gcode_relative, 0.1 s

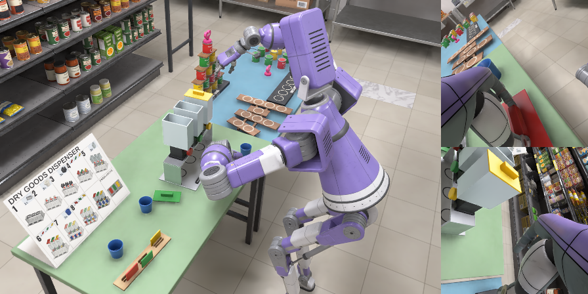R 587 -241 310, 31 -22 -92, 57 82 0, 38, tips 15 10 125, 15 83 126, 6 44 74, -10 40 66. L 365 63 28, 0 0 -100, 8 100 0, 29, tips 15 -15 124, 15 -74 125, 7 -44 70, -10 -40 62. Base. Camera -162 1286 1248, 34 -70 -63, -89 -46 3

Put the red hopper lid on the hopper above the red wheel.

T1 G91 G1 X0.0 Y0.0 Z0.0 A0.0 B0.0 C0.0 S38.3
T2 G91 G1 X0.5 Y0.0 Z8.7 A0.0 B0.0 C1.3 S14.5
T2 M100 (middle) 0.0 0.0 -1.7
T2 M100 (ring) 0.0 -0.5 -1.4
